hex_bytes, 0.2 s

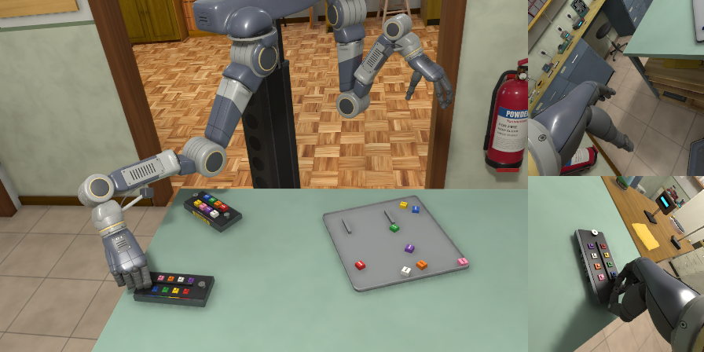R -372 748 730, 0 100 0, 53 0 -85, 4, tips 17 31 107, 19 58 109, 7 43 74, -10 40 66, -21 39 59. L 419 637 1274, 0 100 0, -73 0 69, 96, tips 15 12 123, 21 -106 124, 4 -106 125, -13 -107 122, -28 -104 102. Base. Camera 775, -7 55 83, 99 12 0

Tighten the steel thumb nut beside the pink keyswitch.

800800800800800800FD38068437DF8037F97DA8008017ED8017FE7E37FD8017E6800800800800800800000800800800800800800800800800800800800800800800800800800
